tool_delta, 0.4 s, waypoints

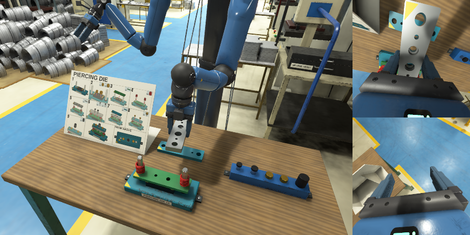R -507 297 1160, -58 70 -43, -60 0 80, 94. L 24 488 608, -2 100 -2, 98 1 -21, 56. Base. Camera 650, 1 57 82, 100 -3 0

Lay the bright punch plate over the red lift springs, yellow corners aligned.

R499501499 L431485492498502420490 B500500500
